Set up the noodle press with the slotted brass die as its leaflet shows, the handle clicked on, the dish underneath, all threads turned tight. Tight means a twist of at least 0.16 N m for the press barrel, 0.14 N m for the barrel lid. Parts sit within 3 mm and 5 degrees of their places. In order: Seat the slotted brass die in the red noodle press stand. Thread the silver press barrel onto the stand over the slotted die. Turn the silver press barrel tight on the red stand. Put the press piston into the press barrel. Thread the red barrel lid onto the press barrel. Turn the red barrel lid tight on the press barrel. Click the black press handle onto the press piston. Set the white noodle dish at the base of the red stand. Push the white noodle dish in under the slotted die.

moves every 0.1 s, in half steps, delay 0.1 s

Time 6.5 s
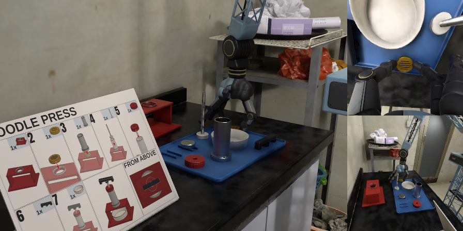C517 R555620627501600500414501551039t500467675i530611668m500529677r470611668e581443588

R459424504500464500500i500493504r500493504
R448430505500464500500i500492504r500492504
R444434506500464500500
R439440506498462499500i500494503r500494503
R435444507500462500500i500494503r500494503
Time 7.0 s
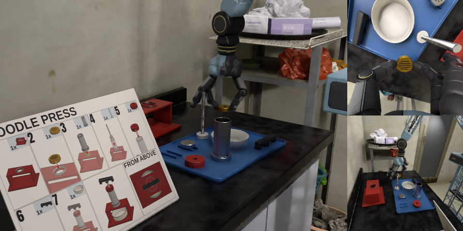C517 R542601628500600500402500520039t500467675i530600674m500529677r470600674e584435581

R433448507500464500500
R429452507500464500500
R426454509500464500500
R424460508500464500500
R423462506500464500500
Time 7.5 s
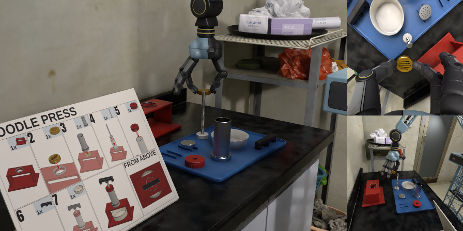C517 R524588631501600500401501486039t500467675i530595676m500529677r470595676e583434580

R420468507500464500500
R420472509500464500500
R418480508499464502500
R416486508501462502500
R416496508502462501500
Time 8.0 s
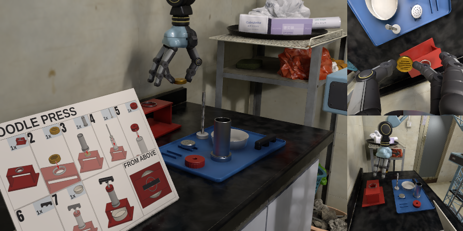C517 R503581633501600500411500454039t500467675i530595676m500529677r470595676e576441582

R416506508502464501500
R424526508500464500500
R433542507499464502500
R450558506501466502500
R470560503502470501500
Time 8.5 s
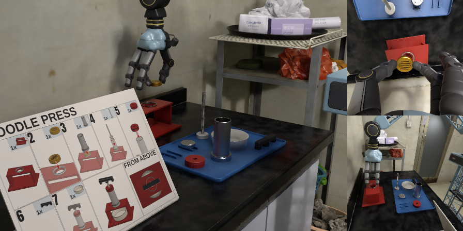C517 R482587635501600500432500427039t500467675i530595676m500529677r470595676e566457588

R487548500502478501500
R496530501501486502500
R500512500
hold
R500498500500500500500
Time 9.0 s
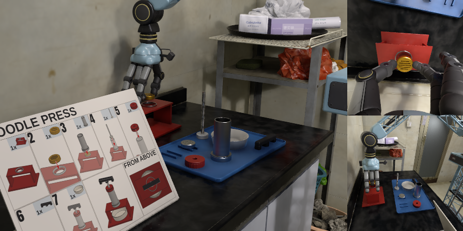C517 R480597635500600500444501417039t500467675i530595676m500529677r470595676e564462590

hold
hold
R506512502500498500500
R510524503499498502500
R507530504
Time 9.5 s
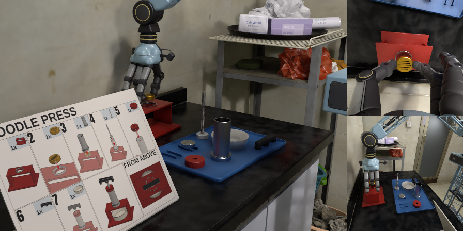C517 R480598635500600500445500417039t500467675i530595676m500529677r470595676e564464591

R504524501
R501514498
hold
hold
Rt500507498m500490497
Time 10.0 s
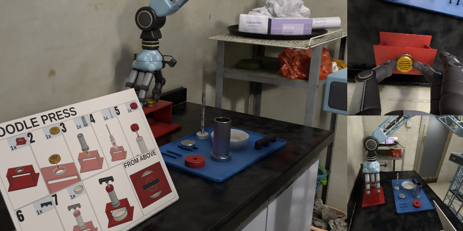C517 R481602635499600500445500417039t500466675i530595676m500528677r470595676e564465592

Rt500499500m500499500
R500502500m500501500
R501498498501498498500
R507484492t500499500m500501500
R517470480500498500500
